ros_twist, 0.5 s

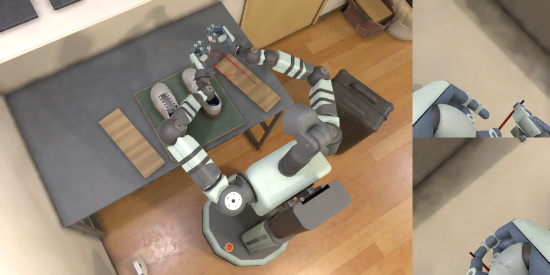R 666 -61 1094, 48 88 0, 88 -48 0, 0, tips 15 32 91, 16 43 92, 5 37 53, -9 36 47. L 649 -46 1057, 51 -85 13, -86 -52 0, 9, tips 13 -24 104, 13 -54 105, 5 -37 62, -8 -34 55. Base. Camera -35 455 2260, 26 -23 -94, -52 -85 6

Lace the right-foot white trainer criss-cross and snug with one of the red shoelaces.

right_twist: {linear: {x: 0.000, y: -0.001, z: 0.000}, angular: {x: 0.00, y: 0.00, z: 0.00}}
right_gripper: {position: 0.000}
right_thumb: {thumb_x: 0.000, thumb_y: 0.000, thumb_z: 0.000}
right_index: {index_x: 0.000, index_y: 0.000, index_z: 0.000}
right_middle: {middle_x: 0.000, middle_y: 0.000, middle_z: 0.000}
right_ring: {ring_x: 0.000, ring_y: 0.000, ring_z: 0.000}
left_twist: {linear: {x: 0.017, y: -0.043, z: 0.011}, angular: {x: 0.00, y: 0.00, z: 0.00}}
left_gripper: {position: 0.008}
left_thumb: {thumb_x: 0.000, thumb_y: 0.000, thumb_z: 0.000}
left_index: {index_x: 0.000, index_y: 0.000, index_z: 0.000}
left_middle: {middle_x: 0.000, middle_y: 0.000, middle_z: 0.000}
left_ring: {ring_x: 0.000, ring_y: 0.000, ring_z: 0.000}
cmd_vel: {linear: {x: 0.000, y: 0.000}, angular: {z: 0.000}}
